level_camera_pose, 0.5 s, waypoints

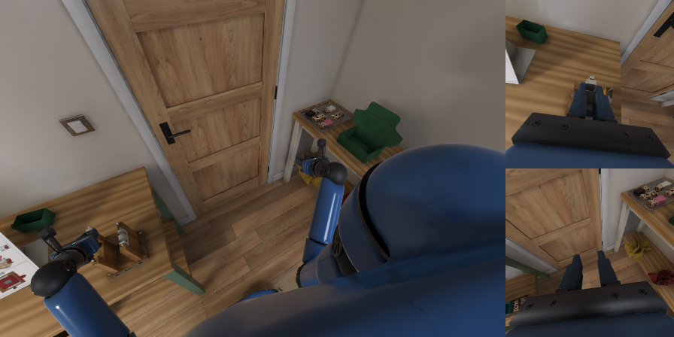R 212 619 552, -22 57 79, 96 0 27, 30. L -547 646 233, -40 63 66, 86 0 52, 17. Base. Camera 864, 0 78 63, 100 0 0
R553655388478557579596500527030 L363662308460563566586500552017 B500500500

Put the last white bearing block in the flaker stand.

L357670305466574558587500550010
